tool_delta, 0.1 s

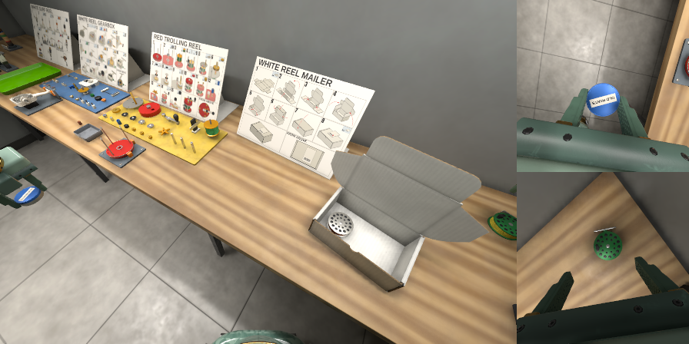R 679 419 255, 22 97 13, 55 -1 -83, 98. L -559 415 278, -22 97 14, 52 -1 86, 47. Base. Head 0 50. Camera 565, 0 77 64, 100 0 0

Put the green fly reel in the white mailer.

R504516560500500505500 L500500500500500500490 B500500500 E501500
